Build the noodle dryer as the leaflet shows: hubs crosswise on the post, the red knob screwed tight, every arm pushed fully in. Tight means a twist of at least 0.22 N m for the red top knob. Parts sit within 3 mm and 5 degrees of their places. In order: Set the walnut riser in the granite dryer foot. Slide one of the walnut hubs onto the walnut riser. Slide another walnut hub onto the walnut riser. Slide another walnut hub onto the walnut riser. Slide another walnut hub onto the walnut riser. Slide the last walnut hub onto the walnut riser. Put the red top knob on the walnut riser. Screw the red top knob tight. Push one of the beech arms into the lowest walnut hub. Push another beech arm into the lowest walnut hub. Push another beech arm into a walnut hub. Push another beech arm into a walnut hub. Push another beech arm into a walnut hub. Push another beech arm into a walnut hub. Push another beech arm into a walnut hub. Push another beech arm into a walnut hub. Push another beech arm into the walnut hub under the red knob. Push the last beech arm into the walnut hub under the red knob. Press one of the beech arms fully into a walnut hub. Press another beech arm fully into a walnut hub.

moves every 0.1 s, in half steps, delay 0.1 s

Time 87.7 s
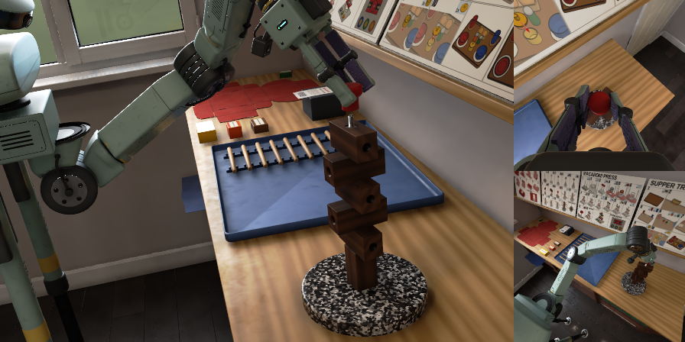C523 R528552438551581471450500414033e469557522

hold
hold
R500504500
R500510500
R502512500
R502512500
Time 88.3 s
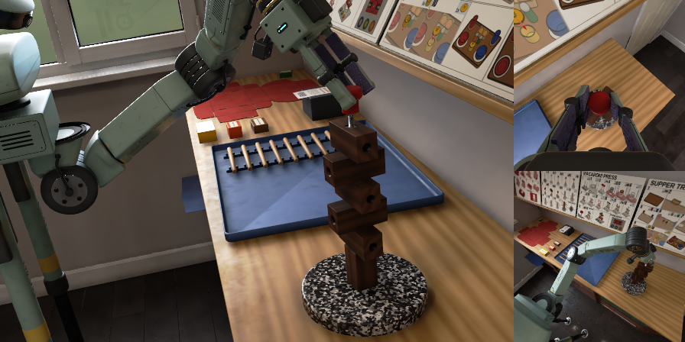C523 R528554438551581471449500414033e470558523

R500512500
R500512500
R500512500
R500512500
R500508500
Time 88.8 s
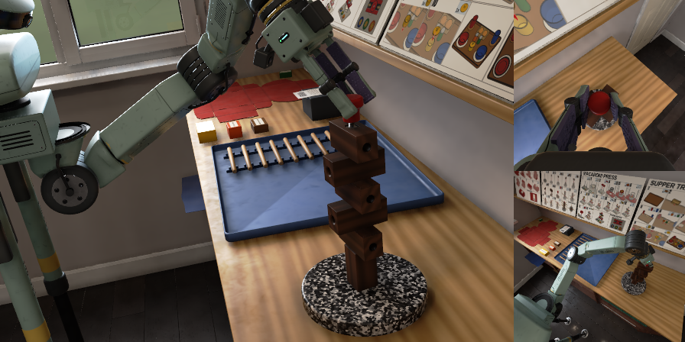C523 R528557438551581471449500414033e470560525

R500504500
hold
hold
R502502500500520500500
R502502500500542500500
R502502500500550500500
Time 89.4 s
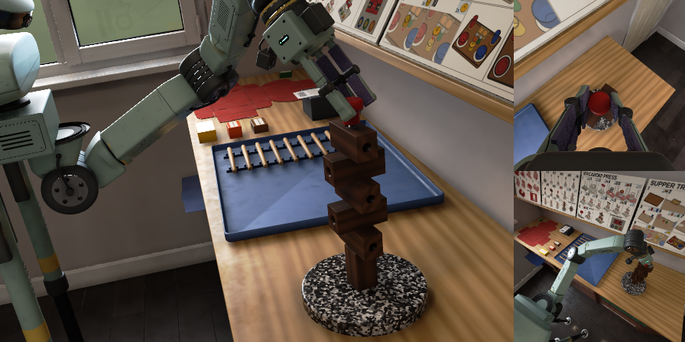C523 R528558437546581463437500423033e471562526

R502502500500548500500
R502502500498530500500
R502502500500510500500
R502502500500502500500
hold
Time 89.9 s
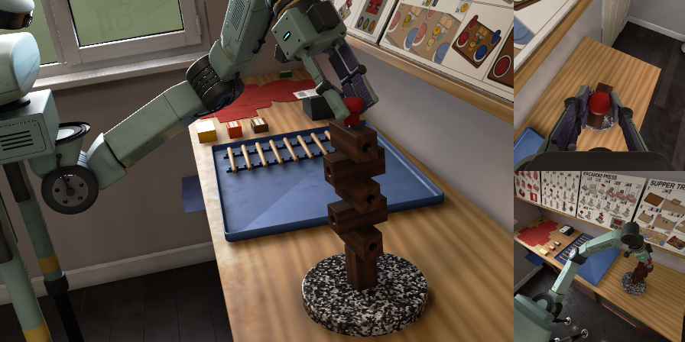C523 R528558437536581454421500439033e473566527

R502502500500500500514
hold
hold
hold
hold
hold
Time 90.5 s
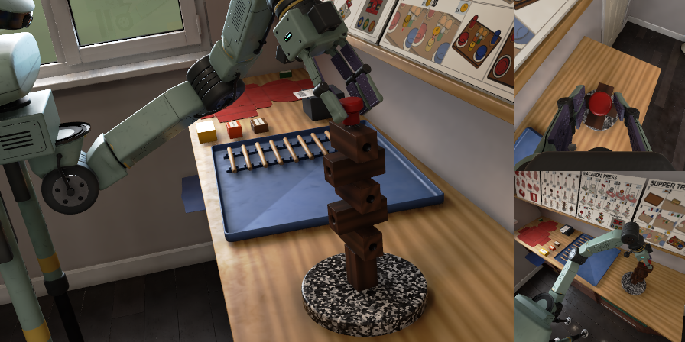C523 R528558438536581454421500439047e473566527

R500500500502498504500
R500500500510482522500
R498502498518462538500
R498500498520446544500
R500500500520434544500
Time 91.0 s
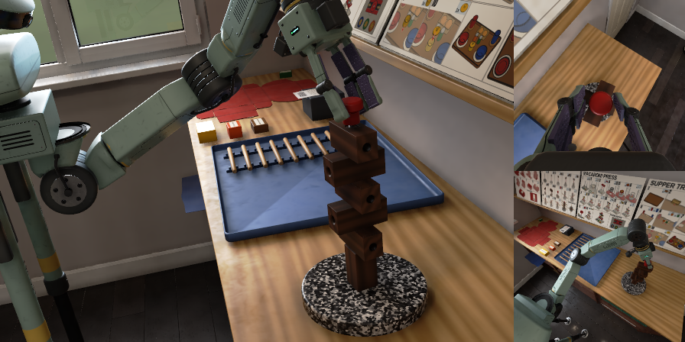C523 R528558437526591467435491425047e470558512

R498498500512422540500
R496498500502408532500
R498500502494398524500
R500500502490396520500
R500500498488394518500
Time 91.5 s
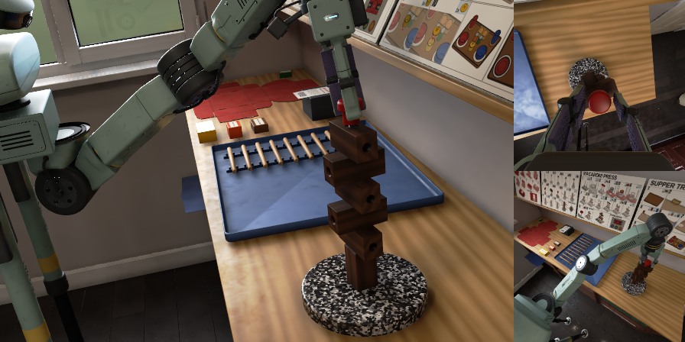C523 R528558438513598484515482403047e466552495

R500500498486394518500
R500500500486394516500
R502500502486394516500
R500500500486392518500e502504496
R500500500486394518500
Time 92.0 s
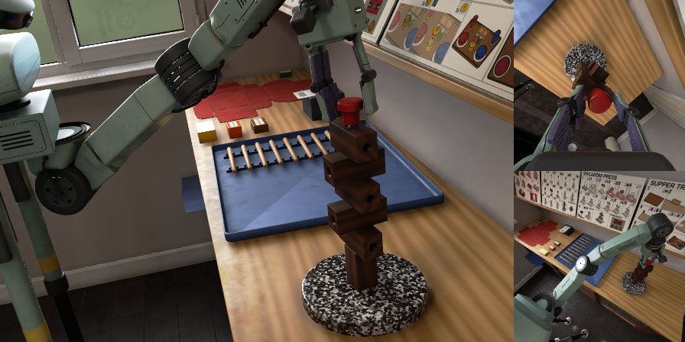C523 R528558438514598485592482465047e465552495

R500502498486396518500
R500500500486396516500
R500500500486394516500
R500500500486396518500
R500500500484392518500
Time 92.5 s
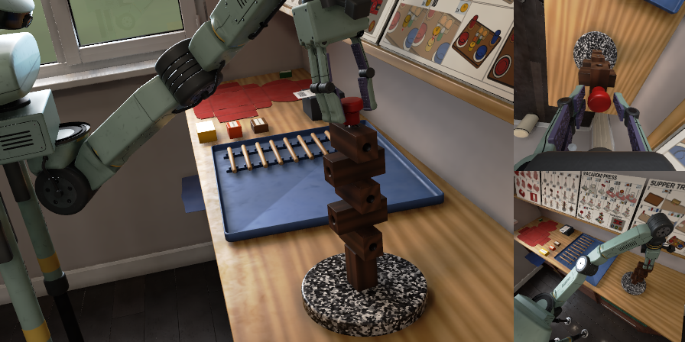C523 R528558438514598484580498559047e465552495

R500500500486394518500
R500500500486392518500
R500500500486394516500
R500500500486394516500
R500498502486396518500
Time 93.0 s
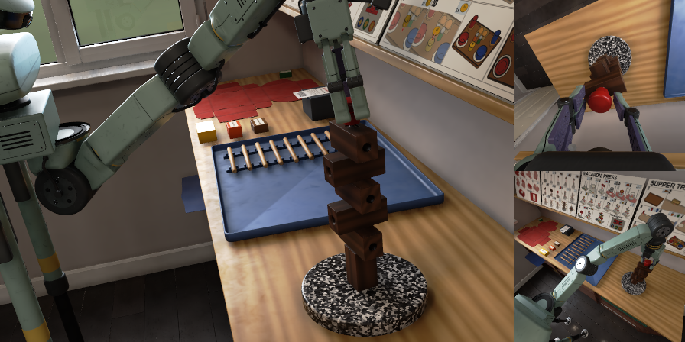C523 R528558438514598484492517598047e465552496

R500500500486394518500
R500500500486396518500
R500500500486394518500
R500500500486394518500
R500500500486396518500
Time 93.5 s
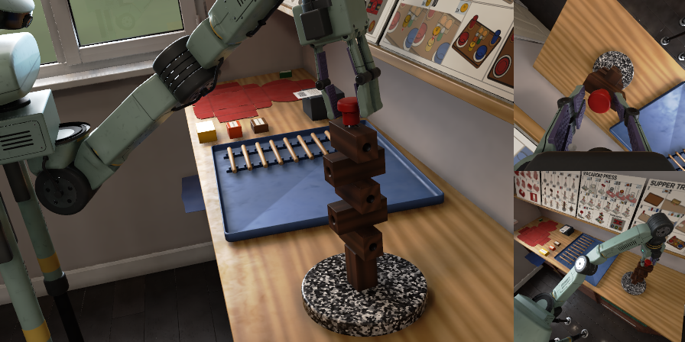C523 R528558438513598484412519543047e464551495

R500500500486394518500e502506498
R500500500488402516500
R500502500488416514500
R500500500492446508481
R500500500496474504500
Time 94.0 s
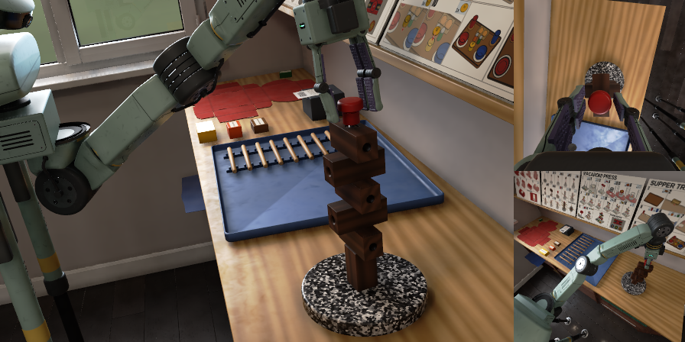C523 R528558438513598484410506458047e465552496

hold
hold
hold
hold
R500500502500500500491
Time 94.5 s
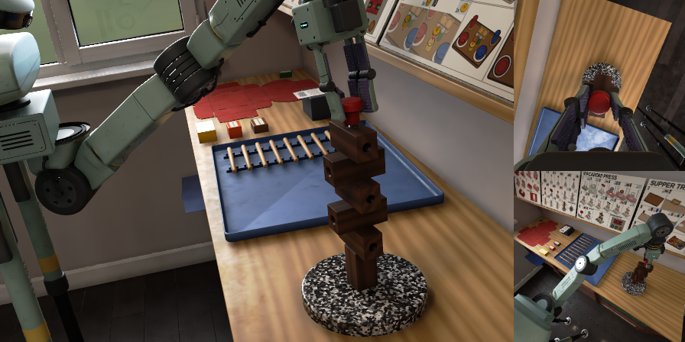C523 R528558437514598484412504452033e465551496

hold
R500500502502518498500
R500500500506546492500
R500500500512576486500
R502500502516598480500
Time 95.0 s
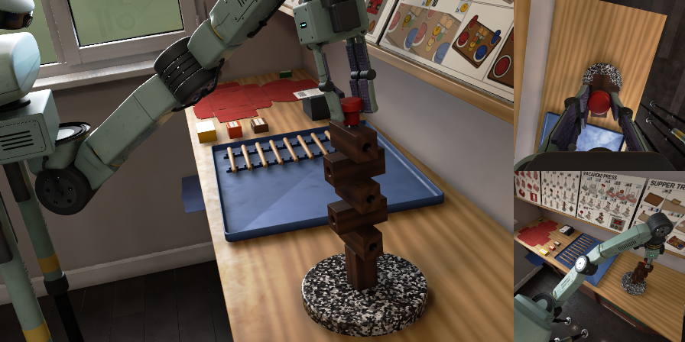C523 R528558437512598483404508474033e465552495

R502498502516608478500
R502498500514612478500
R502498500514614480500
R502500500514612478500
R502500500514614478504
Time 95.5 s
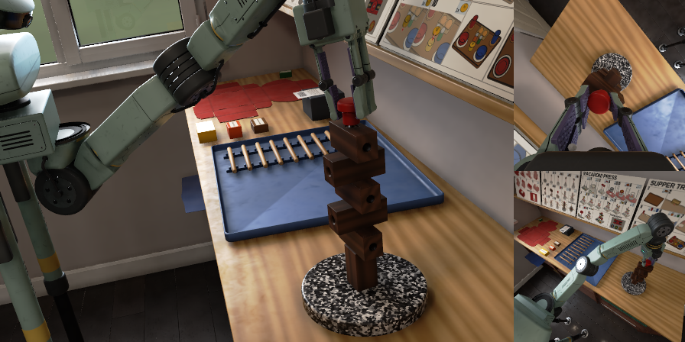C523 R528558438512598485431519570032e465552495

R502500500514614480500
R502498500514614480500
R502498500514612480500
R502498500516614480500
R502500498518614478500
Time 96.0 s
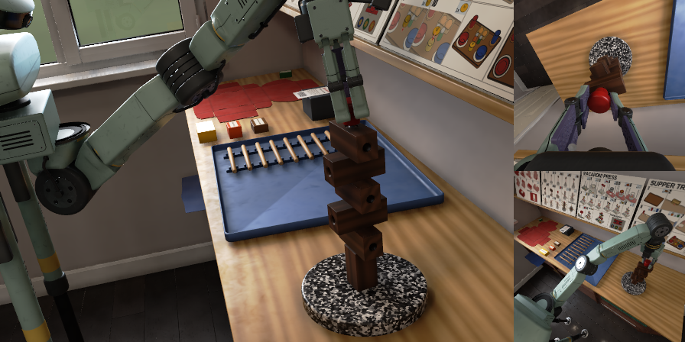C523 R528558438513598483532512594033e466552496

R500500498518612478500
R500500498518614478500
R500500500516614478500
R502500500516614478500
R502498500516612478500
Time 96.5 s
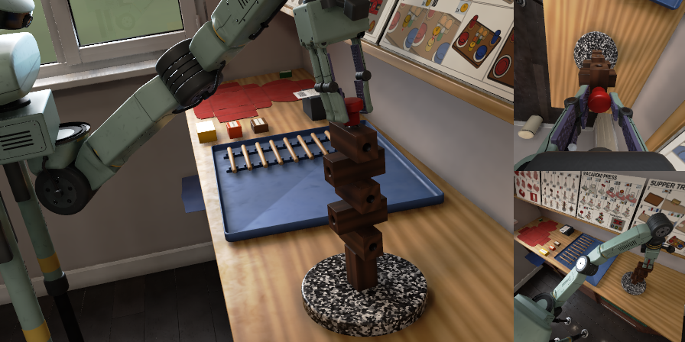C523 R528559438513598484598490518033e466553495

R502498500516614480500
R502500500514616480500
R502500500514612478500
R502500500514612478500
R502500500514614480500
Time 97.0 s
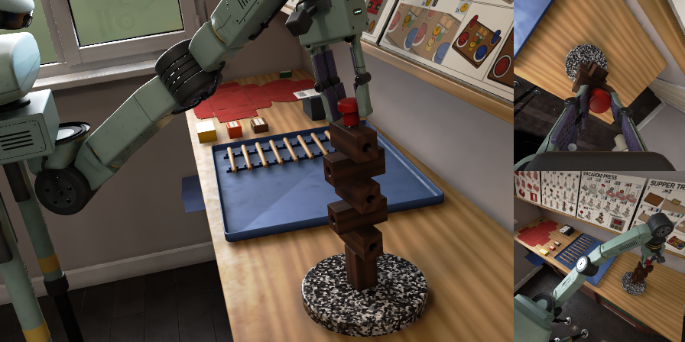C523 R528559438513598485560480422033e466553495

R502500500514614480500
R502500500514612480500
R500500500516604482500
R500500500514588484500
R500500500512560488500
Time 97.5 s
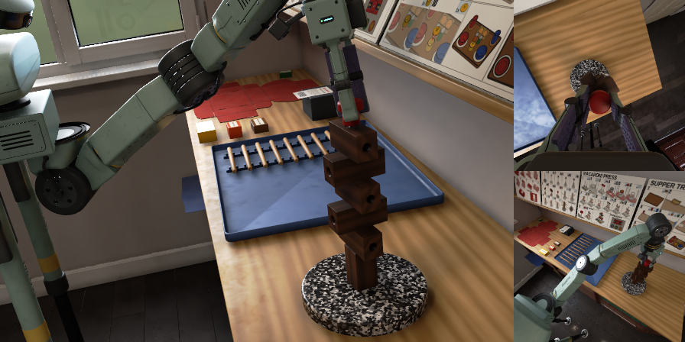C523 R528559438513598483462489408033e466553496

R500500500508528494500
hold
hold
R502500500502500498514
hold
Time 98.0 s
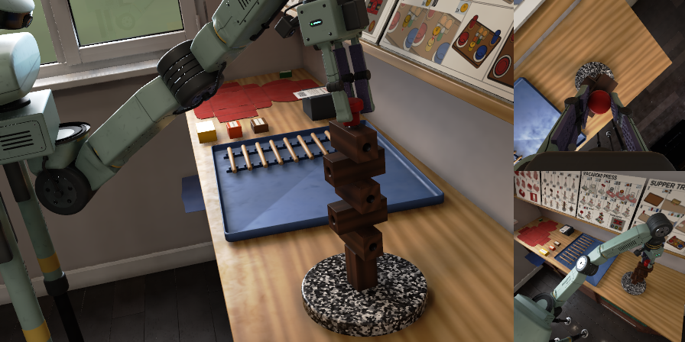C523 R528559438513598483444493417033e466553495

R500500500
hold
R500500500500496500500
R500498500496470504500
R500498500492440510500
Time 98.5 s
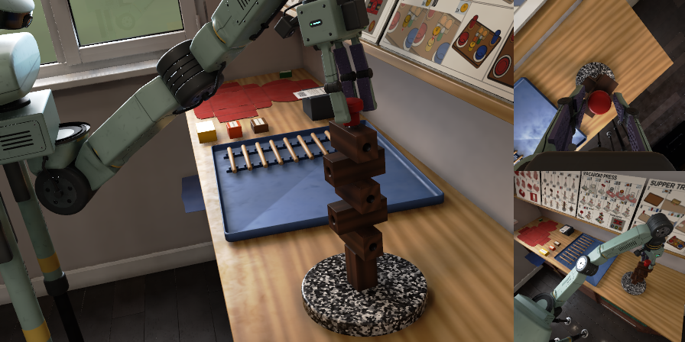C523 R528559438513598484447493415047e466553495

R500498500488412514500
R500500500486396518500
R500500500486390518500
R500500500484386520500
R500500500484386520500
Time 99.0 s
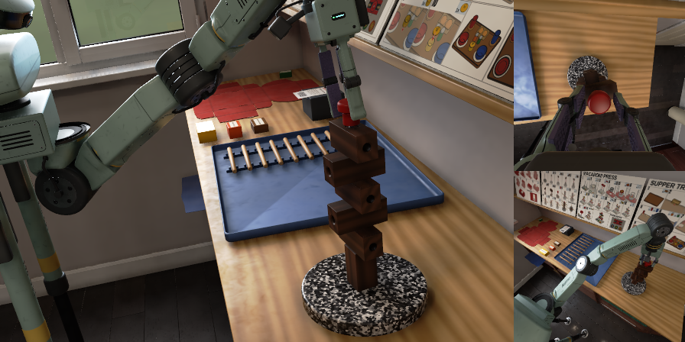C523 R528558438514598484535481408047e465552495

R500500500486386518500e500504496
R500500500486384518500
R500500500484388518500
R500500500484390518500
R500500500486388520500
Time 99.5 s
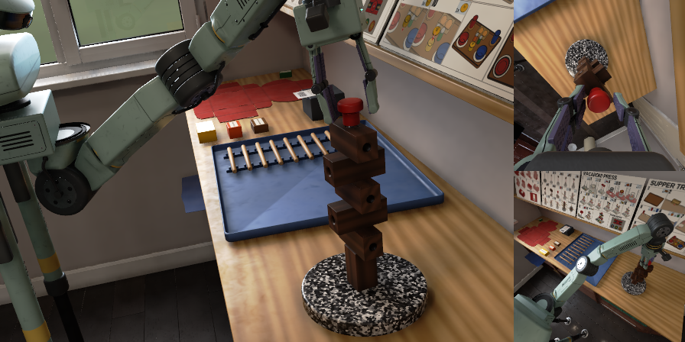C523 R528558438514598484598485490047e465553495

R500500500486388520500
R498500500484386518500
R500500500484384518500
R500498500484384518500
R500498500486386520500
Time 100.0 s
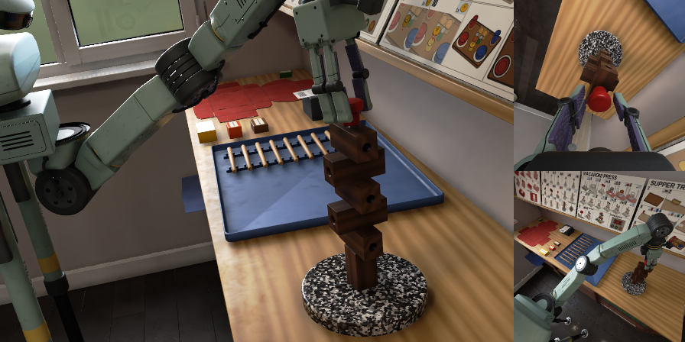C523 R528558438513598484556506583047e465552495

R500500500486388520500
R500502500484388518500
R500500500484386518500
R500500502486386518500
R500500500486386520500
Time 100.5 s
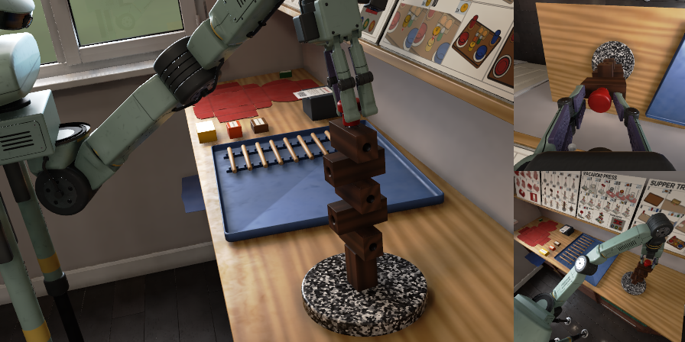C523 R528558438514598484454520587047e465551495

R500500500484386520500
R500500500484388518500e504504500
R500500500486386518500
R500502498486388520500
R500500500486402516500
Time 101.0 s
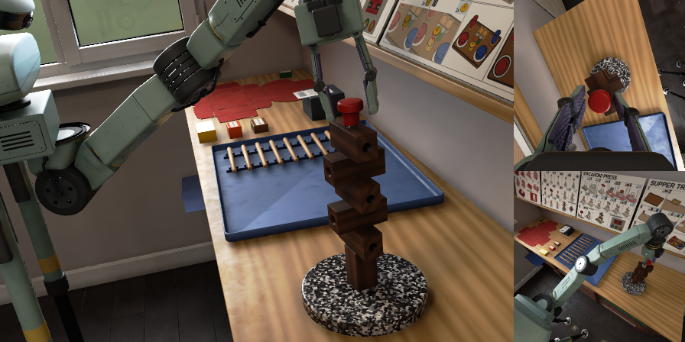C523 R528558438513598485401513497047e464551494

R500500500490424512481
R500500502494456508500
hold
hold
hold
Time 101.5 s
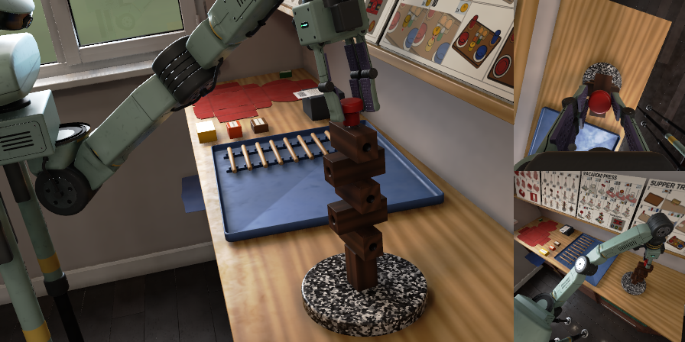C523 R528558438513598484412504453034e464551495

hold
hold
R500500500500500500492
R500500500500504498500
R500500500504530494500
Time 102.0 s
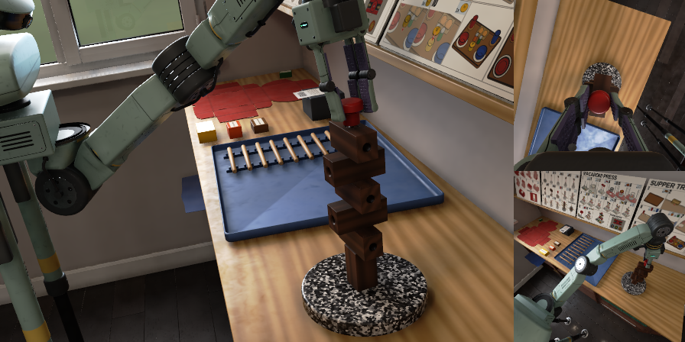C523 R528558438513598484412504453033e465551495

R502500500508562490500
R502500500512588484500
R502500500514604478500
R502498500516612476500
R502498500516612478500
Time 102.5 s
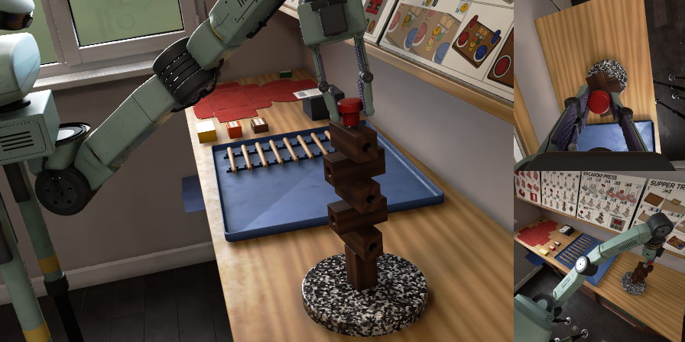C523 R528558438512598484404516524033e465552495

R502500500514612480500
R502500500514616480500
R502500500514614478500
R502500498512612480500
R502498498514614480500
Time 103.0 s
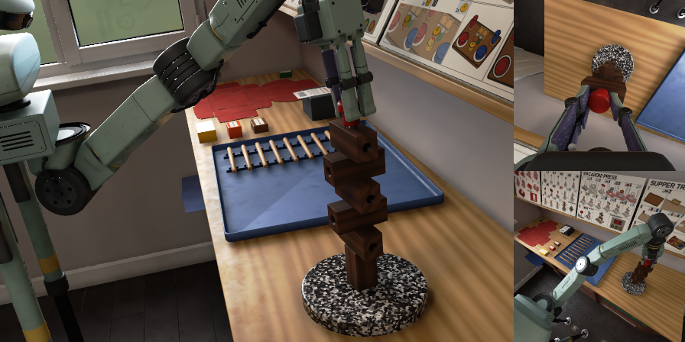C523 R528558438513598484479518596033e465552495

R502498498516612480500
R502498500516614478500
R500500498516612478500
R500500498518612478500
R500500498518614478500
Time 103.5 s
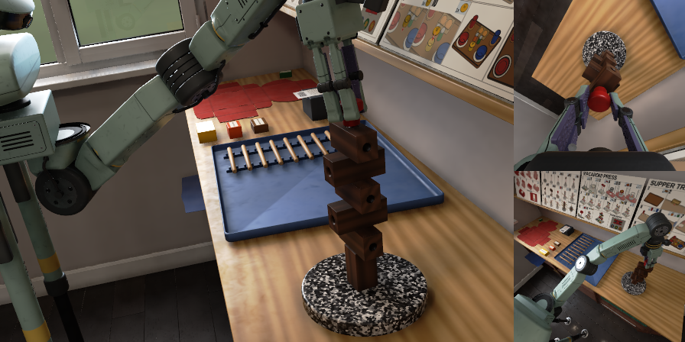C523 R528558438513598483576502566033e465553495

R502500498518614478500
R502500498516614478500
R502500498516614478500
R502500498514616478500
R502500500514614478500
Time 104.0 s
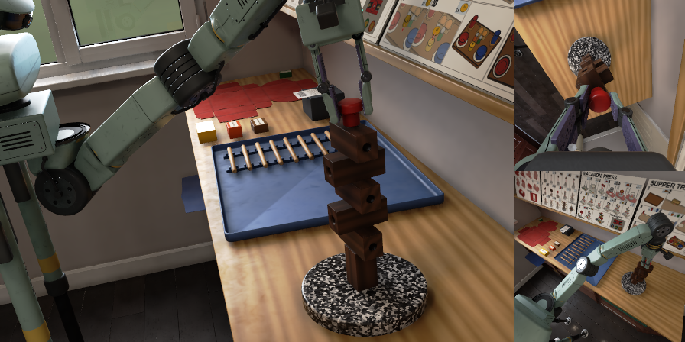C523 R528559438512598485592483464033e465552494

R502500500514612478500
R502500498514614480500
R502500498514612480500
R502500498514614480500
R502500500514610482500
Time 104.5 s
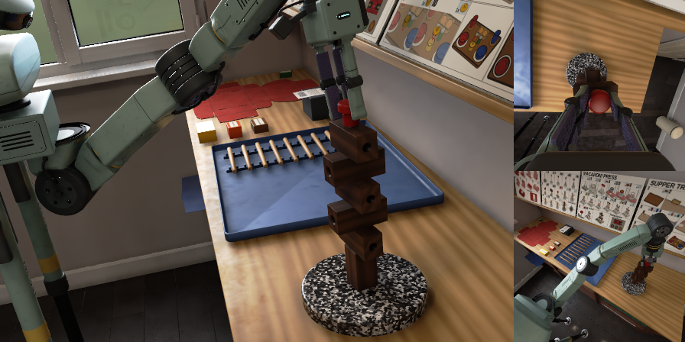C523 R528559438513598484509482402033e466553496

R502500500514598482500
R500498500514578484500
R500498498510542490500
hold
R502498500502502496500
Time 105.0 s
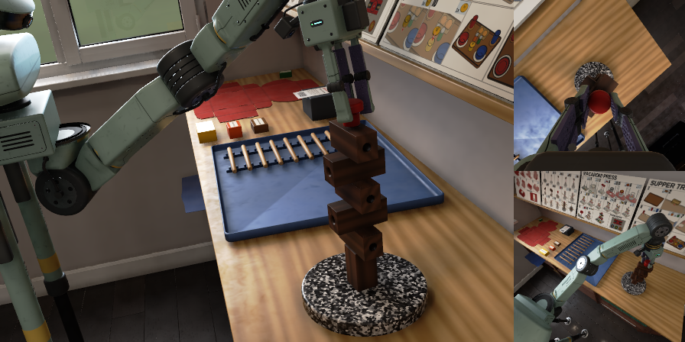C523 R528559438512598483444493417033e466553495

hold
R502498500502500498500
hold
hold
R500500500500500500500
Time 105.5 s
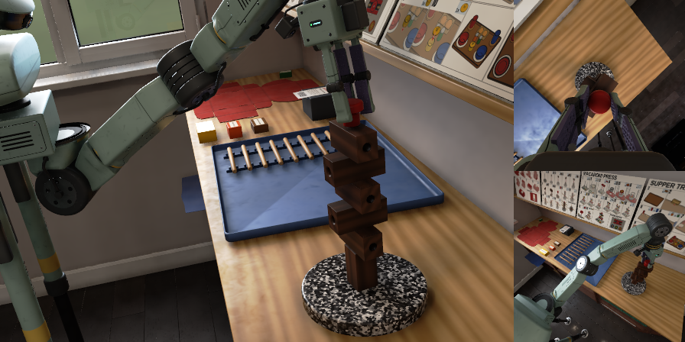C523 R528559438512598483443493418033e466553495

hold
hold
hold
R500500500500500500514
hold
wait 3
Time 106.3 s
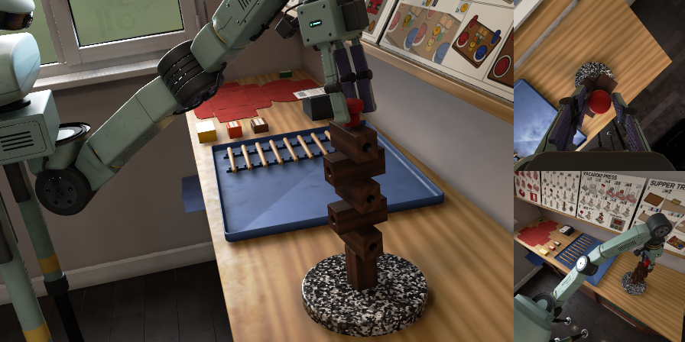C523 R528559438512598483443493418047e466553496

hold
R500500500500496500500
R500498500500476502500
R500496500496448506500
R500496500490424512500
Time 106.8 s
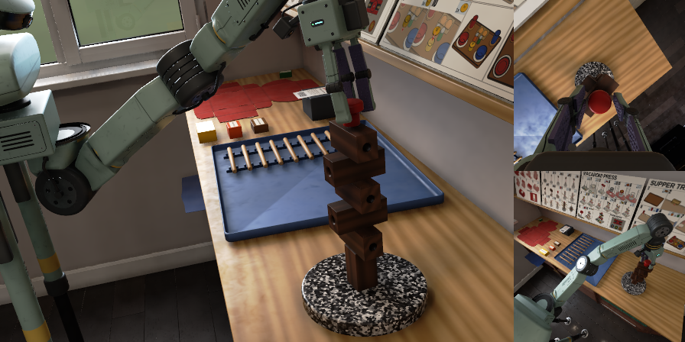C523 R528558438514598484460491409047e466553495

R500498500486404516500
R500500500486398518500
R500500500486396518500
R500500500486394518500
R500500500486396516500
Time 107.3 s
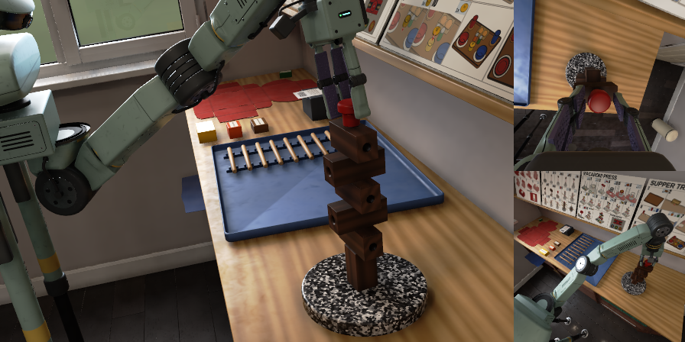C523 R528558438513598484552479417047e465552495

R500500500486396516500
R500500500486396518500
R500500500486394518500
R500500500486392518500
R500500500486394518500
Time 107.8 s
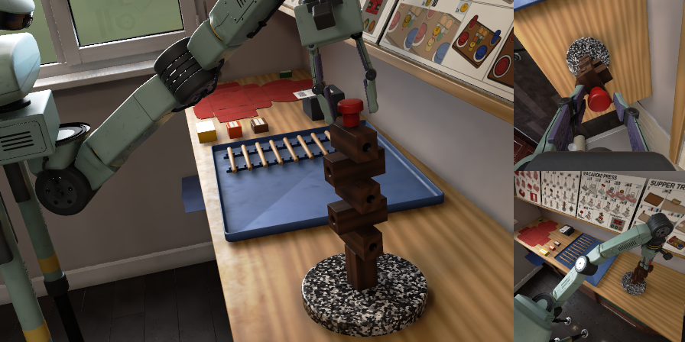C523 R528558438514598484599486502047e465552495

R500500500486394518500
R500500500486398518500
R500500500486396516500
R500500500486394516500
R500500500486394518500e502504496
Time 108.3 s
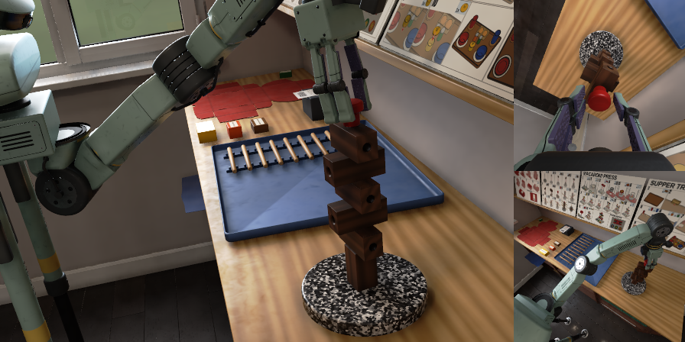C523 R528558438514598484553506585047e464551496

R500500500486394518500
R500500500486396518500
R500498500486394518500
R500500500486396518500
R500502500486396518500
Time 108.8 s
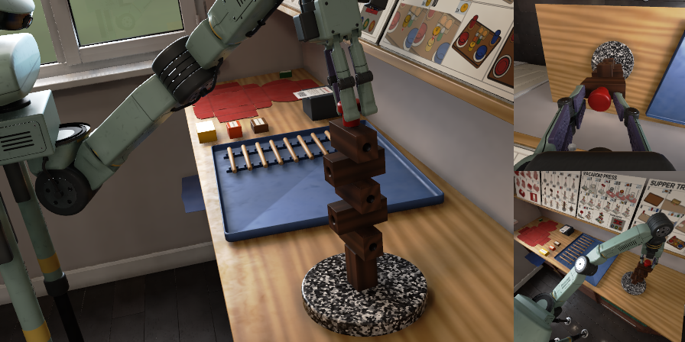C523 R528558438513598484456520588047e464551495

R500500500486394516500e504504502
R500500500486392518500
R500500500486396518500
R500500500486396518500
R498500500486398516500
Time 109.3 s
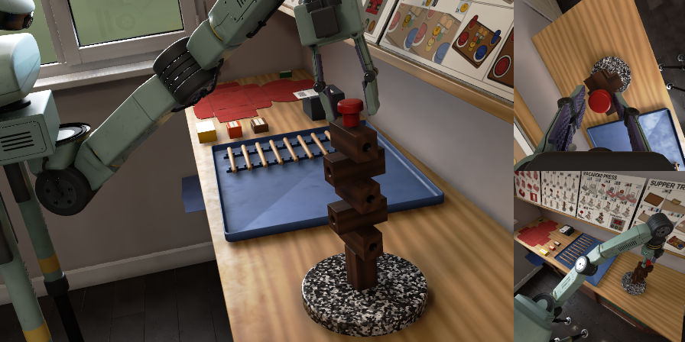C523 R528558438513598484401515508047e465551495

R500500500488406516500
R500500500490424514481
R500500500494454508500
hold
hold
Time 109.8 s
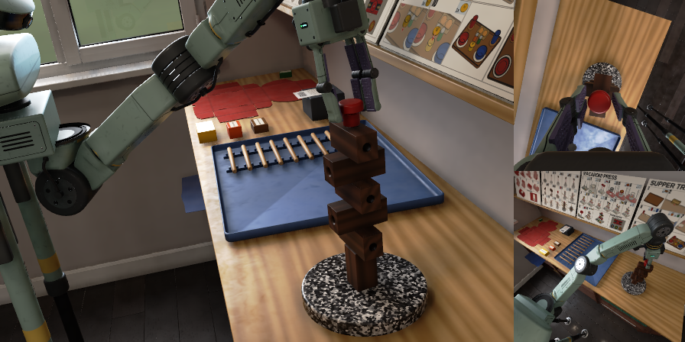C523 R528558438513598484412504452036e464551495

R500500500500500500500
hold
hold
R500500500500500500491
R500500500500502500500
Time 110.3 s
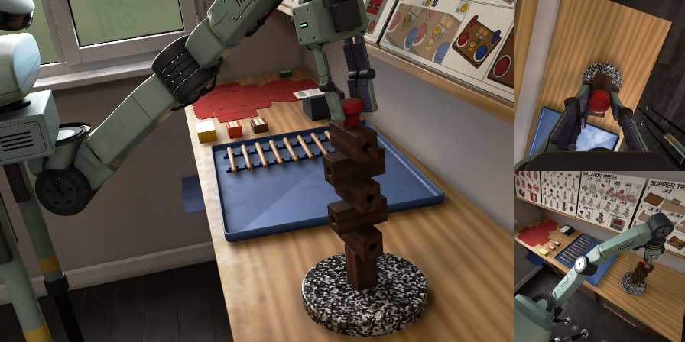C523 R528558438513598484412504452033e464551495

R500500500504526496500
R500500500508556490500
R502500500512584484500
R502500500514600480500
R502500500514612478500
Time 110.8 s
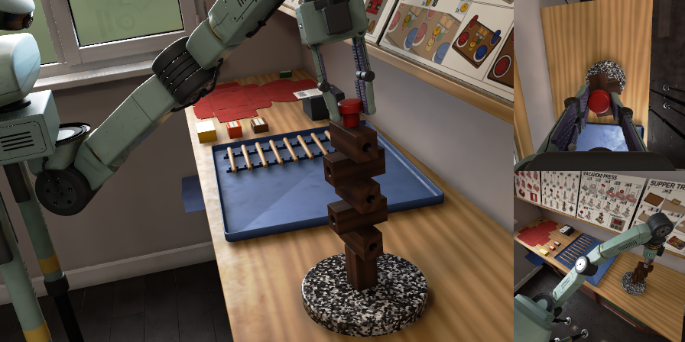C523 R528558438512598484401513508033e464551494

R502500500514614478500
R502500500514614478500
R502500500514614478500
R502500500514614478500
R502500498514612480500
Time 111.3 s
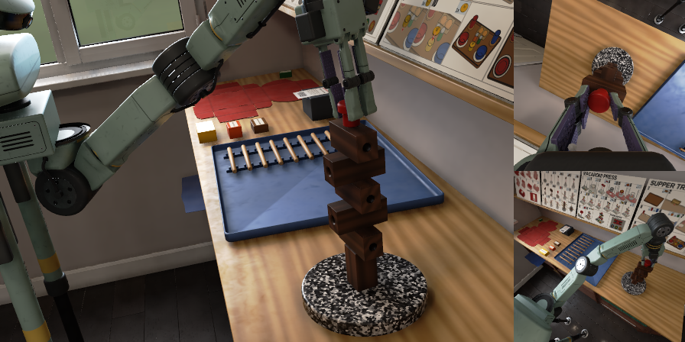C523 R528558438513598484463519591033e465552495

R502500498514614480500
R502498498516614480500
R502498498516614480500
R500498498516612478500
R500498498516614476500
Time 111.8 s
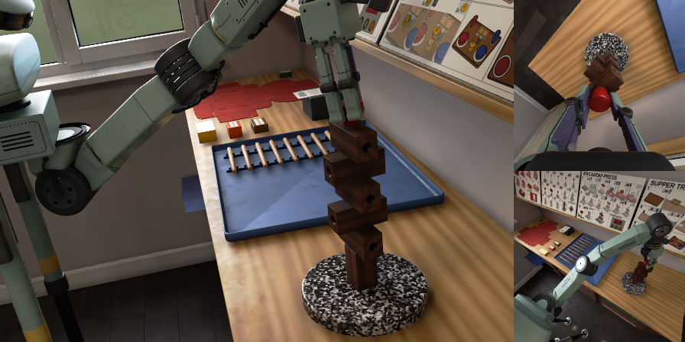C523 R528559438512598483564506576033e465552495

R500498498518614476500
R500500498518614478500
R502498498516616478500
R502498498516612478500
R500498498514614476500
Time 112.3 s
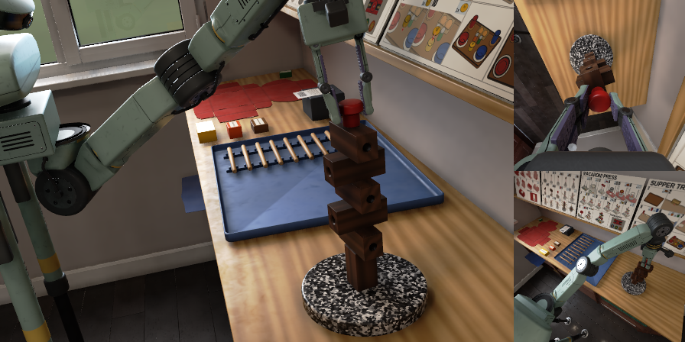C523 R528559438512598484597485479033e465552494

R502498500514612478500
R502500500514614480500
R502500498514616478500
R502500498514612478500
R502500498514614480500
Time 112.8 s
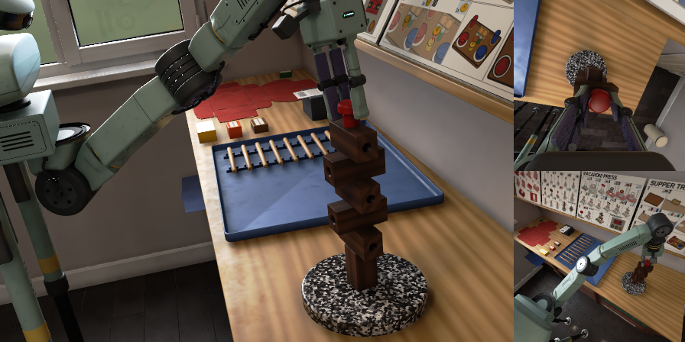C523 R528559438513598484524481405033e465553495

R502500498514612482500
R500500500514600482500
R500498500514580484500
R500498500510552488500
hold
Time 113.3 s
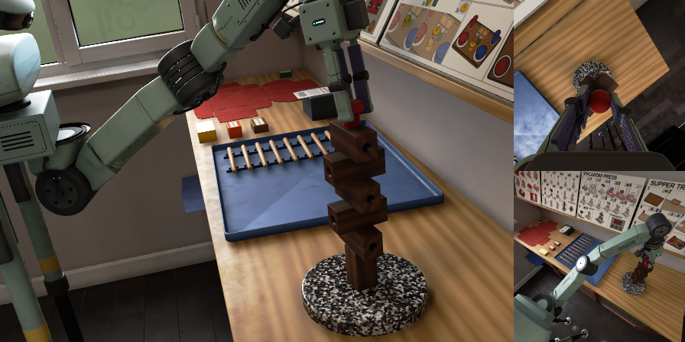C523 R528559438512598482446492416033e466553496

hold
R502498498504500498514
hold
hold
hold
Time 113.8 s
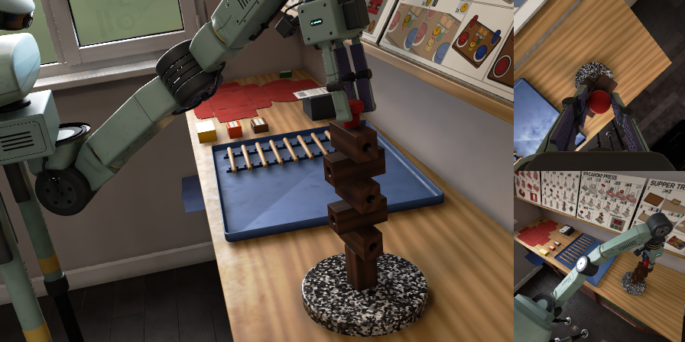C523 R528558437513598483444493417045e465553494

R498500502502498500500
R498500500498476504500
R500500500494446508500
R500500500490418512500
R500498500486398516500
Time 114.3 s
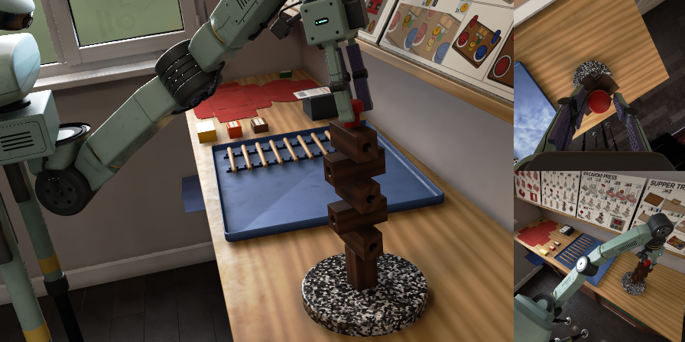C523 R528559438514598485479488403047e465553495

R500498500484390518500
R500500500484386520500
R500500500484386520500e504504498
R500500500486388518500
R500500500486388518500
